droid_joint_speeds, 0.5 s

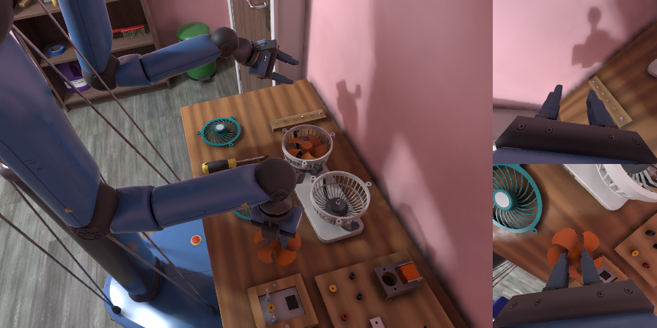R joints -1 -8 107 0 -98 120, 386 -209 81, 0 0 -100, 87 -49 0, 26. L joints 6 -17 116 0 -46 128, 507 264 184, 80 9 -59, -39 -66 -64, 47. Torso joints 794. Base. Camera 335 -557 768, 1 64 -76, 99 -11 -8

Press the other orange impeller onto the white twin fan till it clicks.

[-0.11, 0.34, 0.18, 0.00, -0.51, 0.11, 1.00, 0.00, 0.00, 0.00, 0.00, 0.00, 0.00, 0.50, 0.000, 0.000, 0.000, 0.000]
